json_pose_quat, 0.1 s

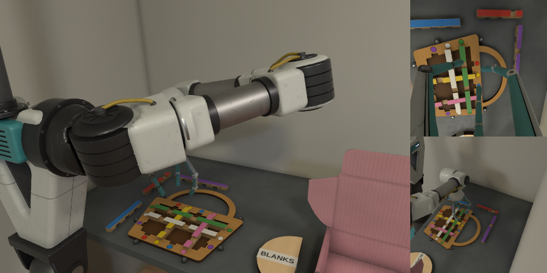R 398 -69 85, 20 11 -97, 81 -58 10, 62, tips 0 -49 200, 12 6 200, -42 25 200. Camera -295 -553 583, 82 44 -37, 46 -89 -5
{"arm": {"position": [0.398, -0.069, 0.085], "rotation": [0.005, -0.881, -0.460, -0.114], "gripper": 0.062, "thumb": [0.000, -0.049, 0.200], "index": [0.012, 0.006, 0.200], "middle": [-0.042, 0.025, 0.200]}}

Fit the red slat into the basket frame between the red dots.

{"arm": {"position": [0.430, -0.015, 0.099], "rotation": [-0.028, -0.750, -0.639, -0.170], "index": [0.012, 0.007, 0.199]}}
